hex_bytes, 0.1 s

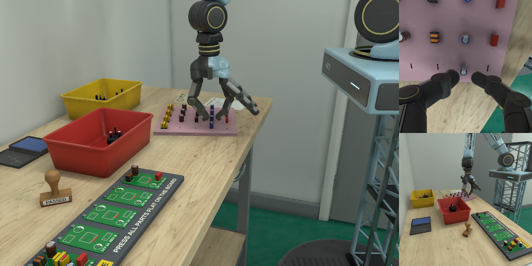R 37 371 1033, 6 100 0, 100 -6 -4, 17, tips 0 -21 176, 30 124 157, 0 19 178, -30 125 157. Camera 431, 0 39 92, 100 0 0

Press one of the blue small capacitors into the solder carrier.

7FF7F2840800800800E1B800800800800800800800800800800800800
